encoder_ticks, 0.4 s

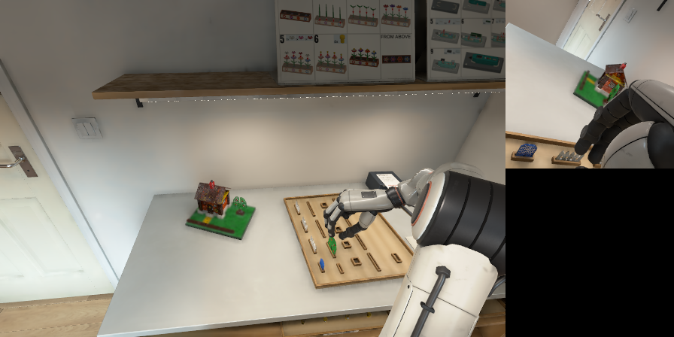R joints 41 27 94 16 104 -154, 534 -180 110, 5 27 -96, 40 88 27, 13, tips 22 49 176, 33 84 178, 9 84 178, -14 57 94, -30 56 84. Torso joints 417. Base. Camera 30 147 705, 84 -7 -54, -9 -100 0
2517,2360,3115,2227,3227,292,13,22,49,176,33,84,178,9,84,178,-14,57,94,-30,56,84,417,0,0,2048

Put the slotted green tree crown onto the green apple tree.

2530,2388,3103,2198,3251,232,13,22,50,176,33,84,178,9,84,178,-14,57,94,-30,56,84,417,0,0,2048
